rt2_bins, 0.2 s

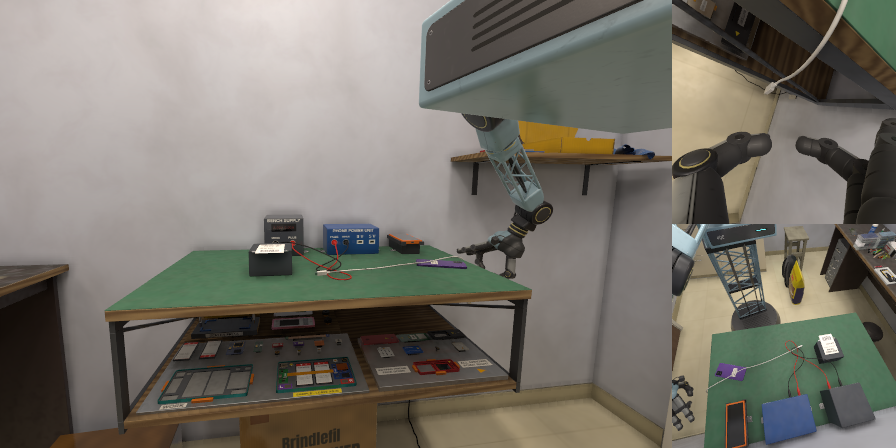R 716 -512 758, 39 25 -88, 91 3 41, 28, tips 0 -27 158, 30 123 159, 0 24 160, -30 123 159. Camera -81 423 1076, 92 -38 -12, -38 -92 1

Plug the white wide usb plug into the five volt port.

0 128 128 128 128 128 128 208 128 128 128 128 128 128 128 128 128 128 128 128
